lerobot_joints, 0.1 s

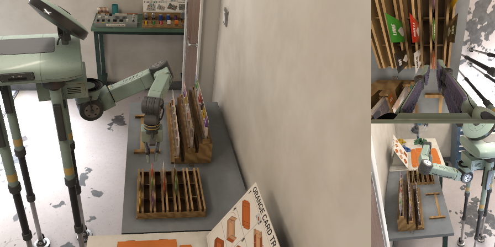R joints -8 110 76 118 66 93 -13, 453 -329 133, 0 1 -100, -99 17 0, 16. Torso joints 606. Base. Camera 222 -1566 1108, 24 81 -54, 97 -26 4
{"j1.pos": -8.0, "j2.pos": 110.2, "j3.pos": 75.8, "j4.pos": 117.9, "j5.pos": 65.6, "j6.pos": 92.9, "j7.pos": -13.1, "grip.pos": 13, "t1.pos": 606.5, "forward.pos": 0.0, "left.pos": 0.0, "turn_left.pos": 0.0}

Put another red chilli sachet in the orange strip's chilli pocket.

{"j1.pos": -7.9, "j2.pos": 110.0, "j3.pos": 75.9, "j4.pos": 117.9, "j5.pos": 65.7, "j6.pos": 92.5, "j7.pos": -13.2, "grip.pos": 13, "t1.pos": 606.6, "forward.pos": -0.1, "left.pos": 0.0, "turn_left.pos": 0.0}
